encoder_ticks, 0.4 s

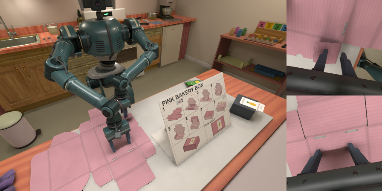R joints 86 23 -114 58 -87 56 38, 628 -199 829, 22 0 -97, -1 -100 0, 70. L joints 82 -6 -102 65 -93 77 -19, 460 -97 849, 0 0 -100, -100 3 0, 34. Torso joints 399. Base. Camera 1007 -310 1426, -66 42 -61, 55 84 -1
3029,2314,749,2712,1055,2684,2478,70,2977,1975,892,2783,988,2921,1827,34,399,0,0,2048

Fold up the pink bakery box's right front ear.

3015,2313,753,2699,1066,2679,2467,70,2951,1959,880,2738,978,2901,1802,34,398,0,0,2048
